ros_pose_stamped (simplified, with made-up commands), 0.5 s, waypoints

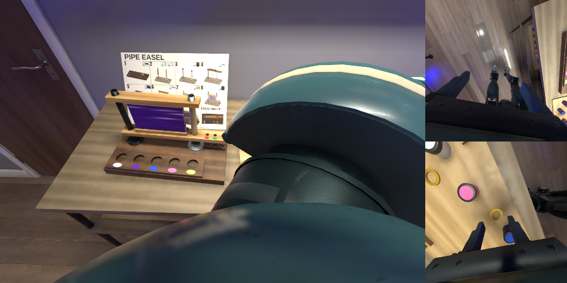R 15 -488 71, 0 0 -100, -30 95 0, 50. L 376 180 337, 0 0 -100, 0 -100 0, 110. Base. Head -56 48. Camera 73 -65 583, 37 -55 -74, -83 -56 0
right_pose: {position: {x: 0.0150, y: -0.4879, z: 0.0715}, orientation: {x: -0.152, y: 0.988, z: 0.000, w: 0.001}}
right_gripper: {position: 0.0502}
left_pose: {position: {x: 0.3761, y: 0.1798, z: 0.3366}, orientation: {x: 1.000, y: 0.001, z: 0.000, w: 0.000}}
left_gripper: {position: 0.1100}
base: {forward: 0.0000, left: 0.0000, turn_left: 0.000}
head: {pan: -0.976, tilt: 0.840}

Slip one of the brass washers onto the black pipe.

right_pose: {position: {x: 0.0160, y: -0.4875, z: 0.0218}, orientation: {x: -0.152, y: 0.988, z: 0.000, w: 0.001}}
left_pose: {position: {x: 0.3761, y: 0.1798, z: 0.3364}, orientation: {x: 1.000, y: 0.001, z: 0.000, w: 0.000}}
base: {forward: 0.0001, left: 0.0000, turn_left: 0.000}
